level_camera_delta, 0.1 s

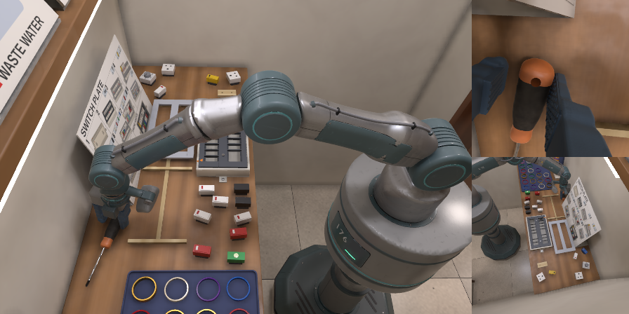R -279 859 486, -10 100 2, 97 10 -23, 43. Base. Camera 1731, 3 76 65, 100 -4 0

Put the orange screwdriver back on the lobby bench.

R500500500500500500500 B500500500
